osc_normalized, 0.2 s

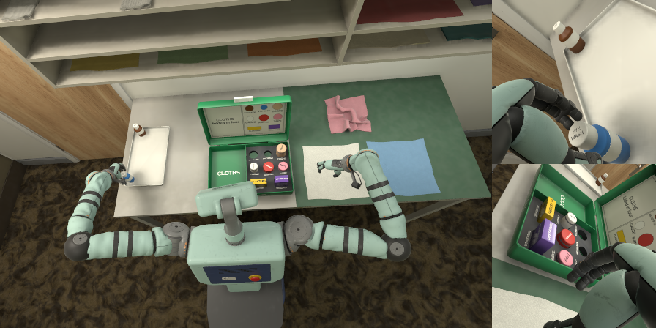R 368 -378 182, 0 0 -100, 46 89 0, 48, tips 13 9 104, 18 69 106, 3 70 105. L 461 554 87, 0 0 -100, -99 -16 0, 38, tips 12 -14 104, 18 -65 105, 4 -64 105. Base. Camera -11 -97 1209, 40 5 -92, -4 -100 -7

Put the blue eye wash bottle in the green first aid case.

[0.000, 0.000, 0.000, 0.000, 0.000, 0.000, -0.20, 0.000, 0.000, 0.000, 0.000, 0.000, 0.000, 0.000, 0.000, 0.000, -0.003, 0.000, -0.007, 0.000, 0.000, 0.000, 0.05, 0.000, 0.000, 0.000, 0.000, 0.000, 0.000, 0.000, 0.000, 0.000, 0.000, 0.000, 0.000]
